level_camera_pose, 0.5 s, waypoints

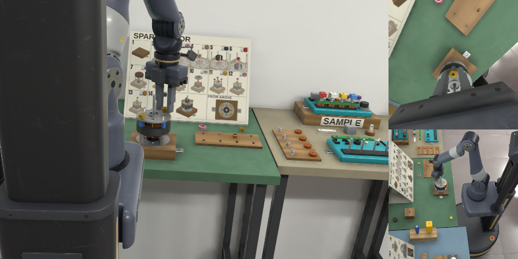R -56 370 1037, 0 100 0, 83 0 -56, 26. Base. Camera 491, 3 38 92, 100 -7 0
R486592509500600500583500444026 B500500500

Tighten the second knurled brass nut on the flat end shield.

R486592509500600500590500544026
